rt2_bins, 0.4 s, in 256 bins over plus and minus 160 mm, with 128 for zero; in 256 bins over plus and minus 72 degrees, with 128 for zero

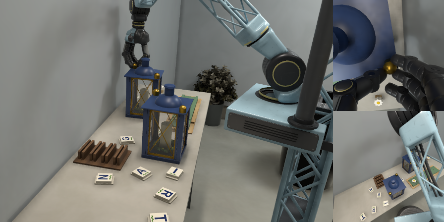R 786 -135 234, 3 1 -100, 99 16 3, 8, tips 0 -15 174, 30 13 177, 0 16 178, -30 5 173. Camera -131 1209 651, 44 -81 -38, -87 -50 7

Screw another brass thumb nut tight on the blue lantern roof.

0 127 128 128 128 128 122 254 128 128 128 128 128 128 128 128 127 128 128 128
